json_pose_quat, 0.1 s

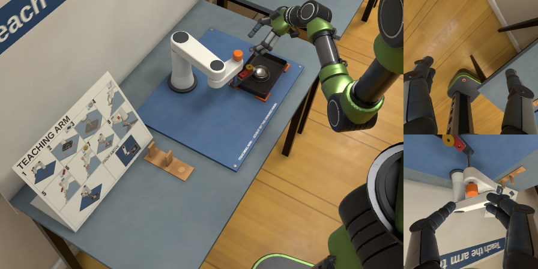R 443 -584 1059, 64 29 -72, -41 91 0, 55, tips 0 -36 145, 12 36 146, -12 36 146. L 550 403 959, 14 -3 -99, 51 -85 10, 126, tips 0 75 145, 12 -74 147, -12 -74 147. Base. Camera 248 507 2092, 18 -54 -82, -94 -33 1
{"right": {"position": [0.443, -0.584, 1.059], "rotation": [0.368, -0.194, 0.906, 0.079], "gripper": 0.055, "thumb": [0.000, -0.036, 0.145], "index": [0.012, 0.036, 0.146], "middle": [-0.012, 0.036, 0.146]}, "left": {"position": [0.550, 0.403, 0.959], "rotation": [0.035, 0.961, 0.267, 0.063], "gripper": 0.126, "thumb": [0.000, 0.075, 0.145], "index": [0.012, -0.074, 0.147], "middle": [-0.012, -0.074, 0.147]}, "base": [0.000, 0.000, 0.000]}

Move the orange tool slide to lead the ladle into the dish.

{"right": {"position": [0.421, -0.594, 1.084], "rotation": [0.367, -0.195, 0.906, 0.080], "gripper": 0.056, "middle": [-0.012, 0.036, 0.147]}, "left": {"position": [0.551, 0.403, 0.959], "rotation": [0.036, 0.961, 0.267, 0.064]}}
